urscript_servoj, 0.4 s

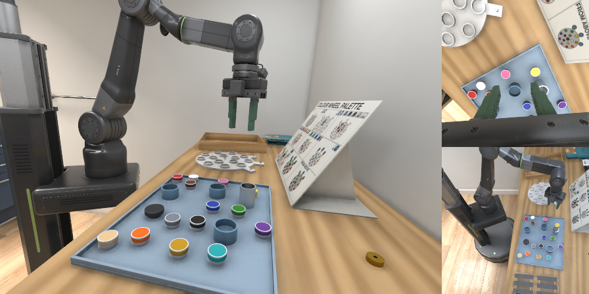R joints 34 31 70 0 79 -69, 461 -344 187, 0 0 -100, 58 -82 0, 48. Torso joints 355. Camera 227 -847 249, 32 92 -22, 95 -32 5
servoj([0.5862, 0.5428, 1.2200, 0.0044, 1.3793, -1.2034])
rq_move(143)
set_torso([0.355])

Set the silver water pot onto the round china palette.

servoj([0.7150, 0.6762, 1.1533, 0.0035, 1.3045, -1.5677])
